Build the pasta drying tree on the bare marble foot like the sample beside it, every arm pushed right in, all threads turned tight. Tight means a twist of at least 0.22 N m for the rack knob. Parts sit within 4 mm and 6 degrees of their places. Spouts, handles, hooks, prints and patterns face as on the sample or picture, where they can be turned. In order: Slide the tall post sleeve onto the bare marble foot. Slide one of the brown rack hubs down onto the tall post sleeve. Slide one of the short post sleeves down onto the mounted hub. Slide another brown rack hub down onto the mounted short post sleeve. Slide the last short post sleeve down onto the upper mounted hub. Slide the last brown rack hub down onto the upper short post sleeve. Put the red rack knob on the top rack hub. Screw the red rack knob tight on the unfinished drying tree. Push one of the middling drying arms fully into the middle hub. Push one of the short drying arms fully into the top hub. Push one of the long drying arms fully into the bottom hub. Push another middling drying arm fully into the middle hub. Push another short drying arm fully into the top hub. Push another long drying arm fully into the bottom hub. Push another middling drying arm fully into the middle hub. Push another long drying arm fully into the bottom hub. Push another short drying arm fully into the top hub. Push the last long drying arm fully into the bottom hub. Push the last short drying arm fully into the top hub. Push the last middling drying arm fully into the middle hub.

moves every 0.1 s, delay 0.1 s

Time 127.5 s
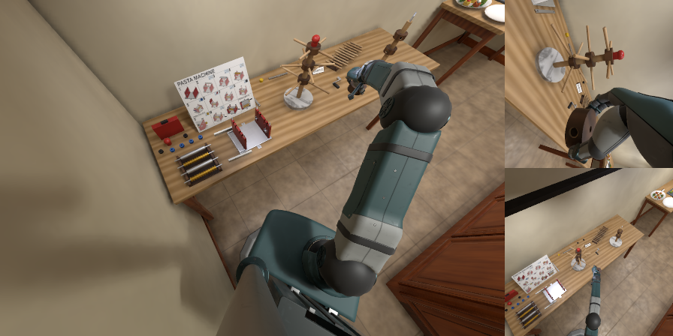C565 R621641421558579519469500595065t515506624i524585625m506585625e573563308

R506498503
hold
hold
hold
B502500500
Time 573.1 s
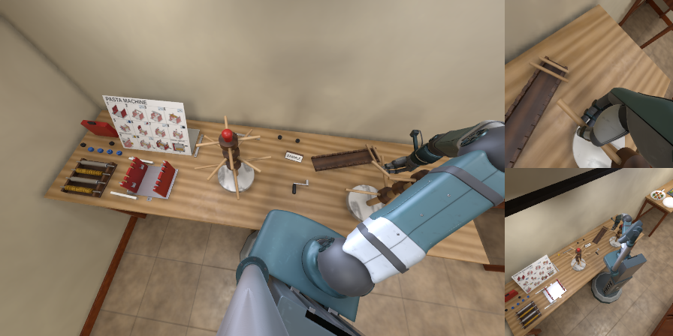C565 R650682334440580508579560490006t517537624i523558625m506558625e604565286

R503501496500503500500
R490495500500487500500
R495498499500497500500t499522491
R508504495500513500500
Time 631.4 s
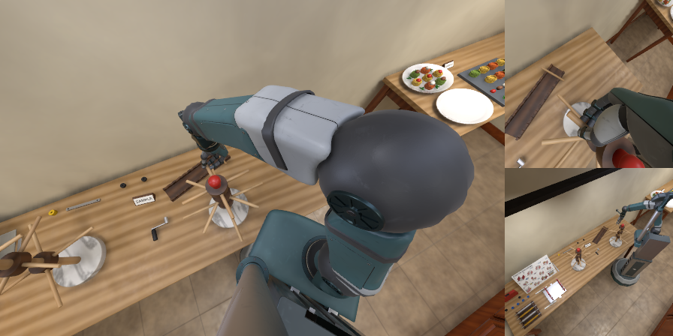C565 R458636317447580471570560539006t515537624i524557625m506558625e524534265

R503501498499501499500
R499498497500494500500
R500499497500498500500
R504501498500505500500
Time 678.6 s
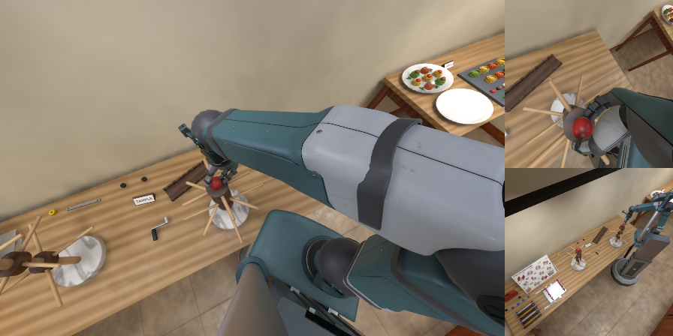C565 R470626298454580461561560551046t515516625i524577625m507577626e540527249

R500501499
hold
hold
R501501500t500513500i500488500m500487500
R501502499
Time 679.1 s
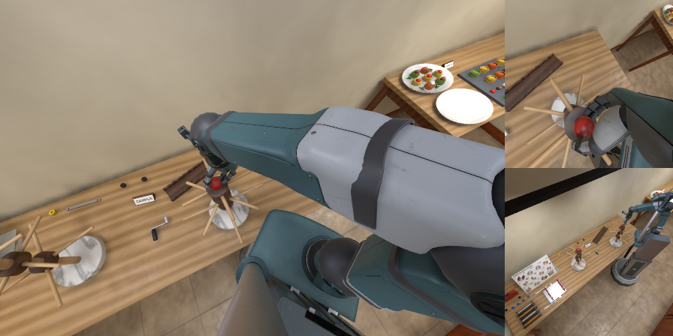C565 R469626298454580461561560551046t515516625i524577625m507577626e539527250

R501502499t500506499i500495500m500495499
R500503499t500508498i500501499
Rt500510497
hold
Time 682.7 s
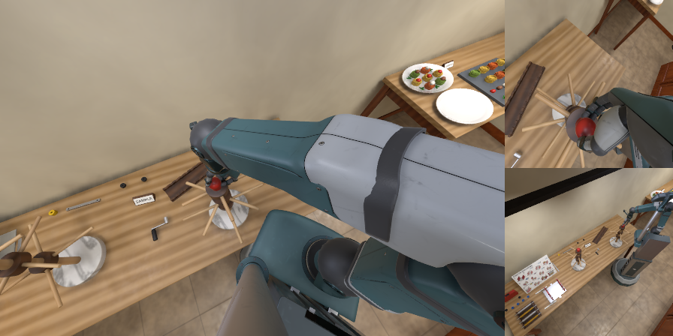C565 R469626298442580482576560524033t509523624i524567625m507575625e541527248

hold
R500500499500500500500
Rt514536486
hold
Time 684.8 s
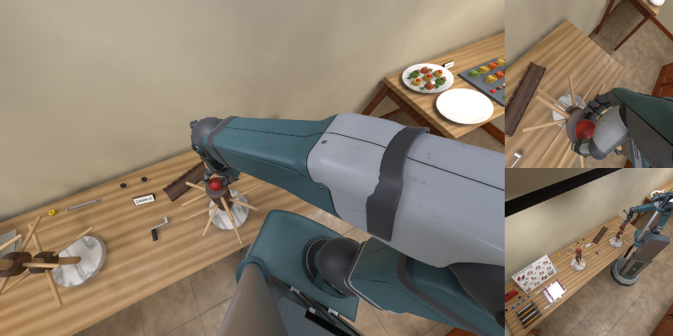C565 R469626299442580482575561525056t514511624i526585626m507578625e541527248

Rt501506500i497492499
Rt502512501i497490499
Ri497489499
R499501496500502499500i497488498
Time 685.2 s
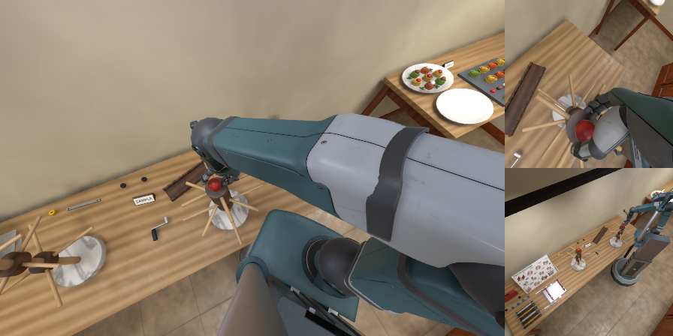C565 R469626299442580482575561525054t514512624i525584626m507579625e541527248

Ri498487498
R498500496i498487499
R498500497500500500500i498488499
Ri497487499
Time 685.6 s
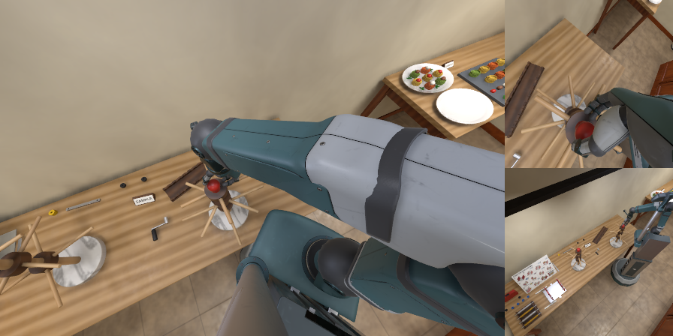C565 R469626298442580482576560524050t515515625i525581625m507579625e541527248

hold
R498497498t500497500i497491499m500503500
R499493498
R499492498
Ri501505501
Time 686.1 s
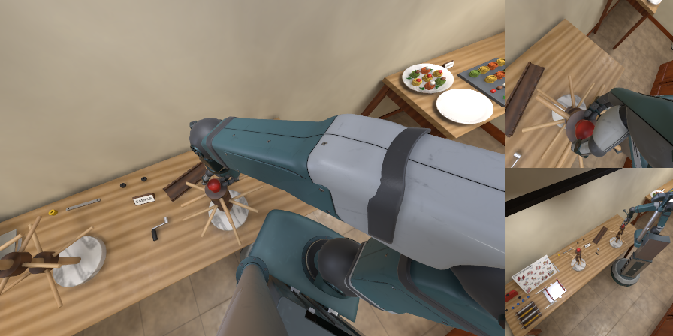C565 R469625298442580482576560524049t515513625i522573624m507581625e541527248

Ri502508501
Ri502508501
hold
R500499499
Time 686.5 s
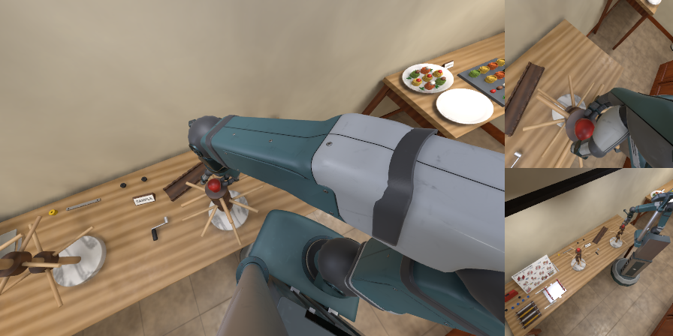C565 R469624298442580482576560524054t515512625i523580625m507581625e542527247

hold
R502497501i500501500
R504491501
R512483502
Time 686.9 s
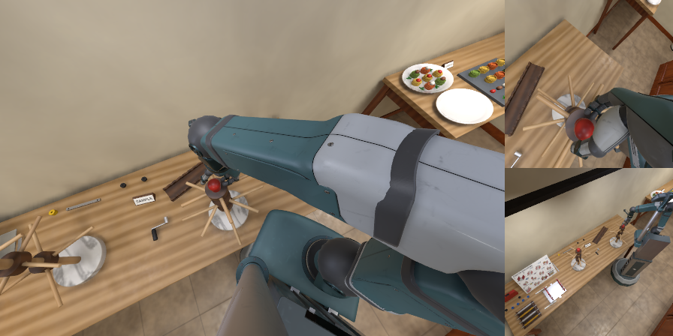C565 R469623298442580482576560524054t515512625i524581625m507581625e542527247

R524477504
R532473505t501504500i500498500m500499500
R533472505t501516498i500492499m499493499
R526477504t501506499i500497500m500497500
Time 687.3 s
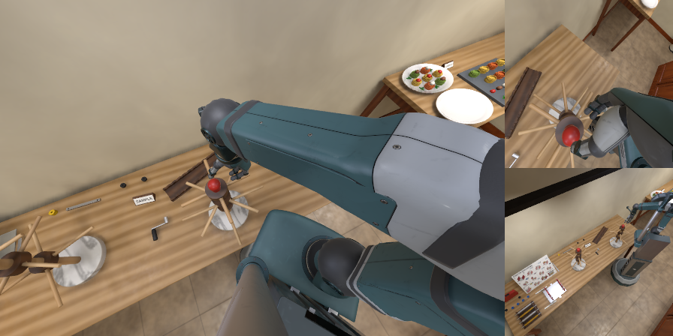C565 R478614300442580482576560524054t515513625i524581625m507581625e550527241

R515485502t501519496i499490499m500490498
R506492501t499495501i500501501m500500501
R502497501i500501500
hold
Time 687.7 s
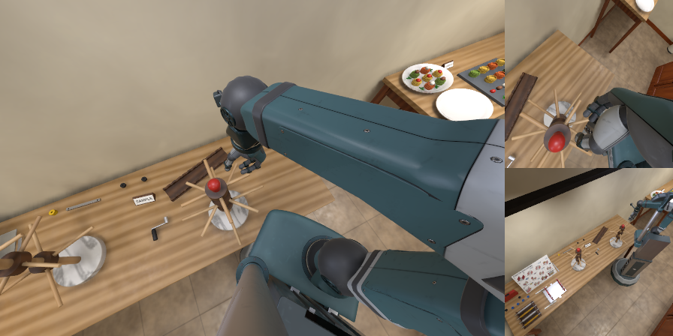C565 R486607301442580482576560524031t516527623i523573625m507573624e554527236

Rt500495500
hold
hold
hold
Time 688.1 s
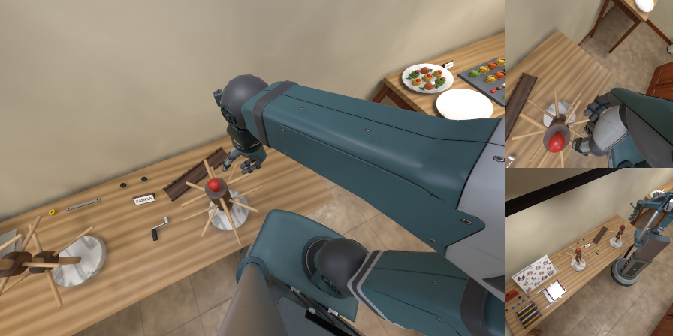C565 R486606301442580482576560524045t515517624i523577625m506577625e554527236

hold
hold
hold
hold
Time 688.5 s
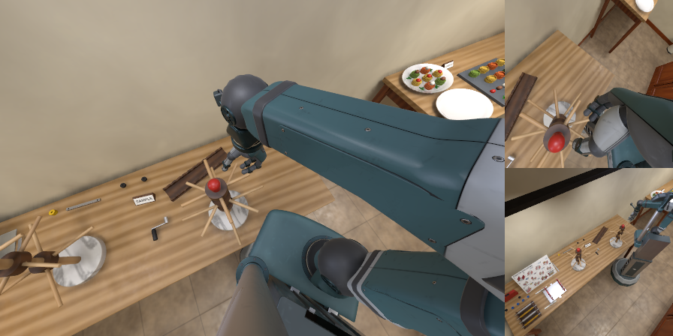C565 R486606301442580482576560524045t515517624i523577625m506577625e554527236

hold
hold
hold
hold
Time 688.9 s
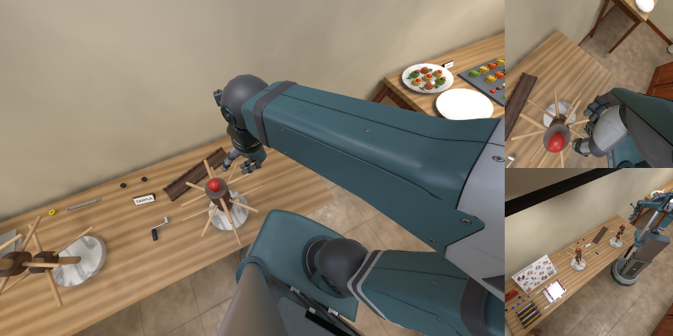C565 R486606301442580482576560524045t515517624i523577625m506577625e554527236

done
